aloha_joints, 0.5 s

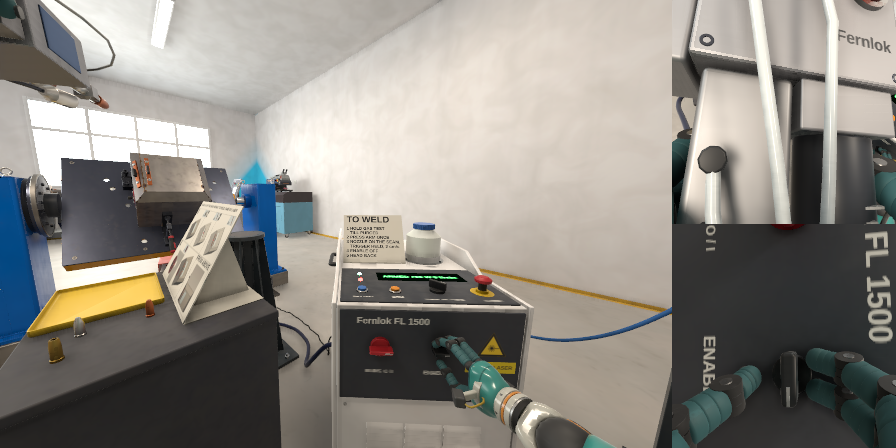R joints 21 16 18 70 -27 20 42, 544 -431 566, 99 -5 -13, 13 -1 99, 31, tips 0 -25 146, 12 23 147, -12 23 145. L joints 99 80 -18 130 -84 101 -5, 448 196 1080, 53 -22 -82, 9 -95 31, 71, tips 0 51 144, 12 -39 146, -12 -36 145. Torso joints 364. Base. Head -20 8. Camera 180 -31 945, 93 -34 -14, -34 -94 0
[1.726, 1.404, -0.317, 2.271, -1.458, 1.769, -0.089, 0.56, 0.000, 0.051, 0.144, 0.012, -0.039, 0.146, -0.012, -0.036, 0.145, 0.363, 0.286, 0.313, 1.229, -0.475, 0.357, 0.725, 0.24, 0.000, -0.025, 0.146, 0.012, 0.023, 0.147, -0.012, 0.023, 0.145, 0.364, 0.000, 0.000, 0.000, -0.350, 0.140]

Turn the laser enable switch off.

[1.762, 1.393, -0.332, 2.259, -1.448, 1.798, -0.081, 0.45, 0.000, 0.023, 0.142, 0.012, -0.016, 0.142, -0.012, -0.015, 0.142, 0.381, 0.292, 0.313, 1.206, -0.473, 0.356, 0.726, 0.25, 0.000, -0.023, 0.145, 0.012, 0.022, 0.146, -0.012, 0.027, 0.148, 0.364, 0.000, 0.000, 0.000, -0.350, 0.140]
